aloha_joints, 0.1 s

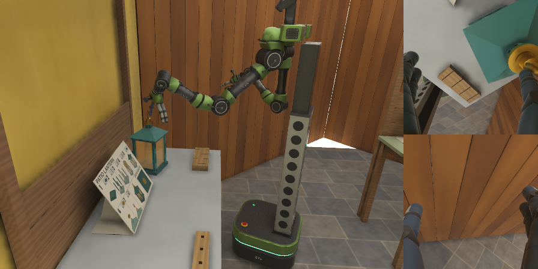R joints 18 -9 141 18 -74 74, 518 -380 398, 69 -62 -37, -52 -79 33, 126, tips 0 -75 146, 12 74 147, -12 74 147. L joints 40 43 80 36 -101 130, 599 571 360, 0 0 -100, 91 -42 0, 126, tips 0 76 145, 12 -74 147, -12 -74 147. Torso joints 737. Base. Camera -257 1855 875, 38 -85 -37, -91 -42 2
[0.697, 0.749, 1.397, 0.631, -1.760, 2.262, 1.00, 0.000, 0.076, 0.145, 0.012, -0.074, 0.147, -0.012, -0.074, 0.147, 0.308, -0.158, 2.467, 0.310, -1.299, 1.291, 1.00, 0.000, -0.075, 0.146, 0.012, 0.074, 0.147, -0.012, 0.074, 0.147, 0.737, 0.000, 0.000, 0.000]

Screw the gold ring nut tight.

[0.687, 0.834, 1.233, 0.617, -1.688, 2.222, 1.00, 0.000, 0.073, 0.146, 0.012, -0.074, 0.146, -0.012, -0.074, 0.146, 0.307, -0.157, 2.466, 0.309, -1.299, 1.292, 1.00, 0.000, -0.075, 0.146, 0.012, 0.074, 0.147, -0.012, 0.074, 0.147, 0.737, 0.000, 0.000, 0.000]
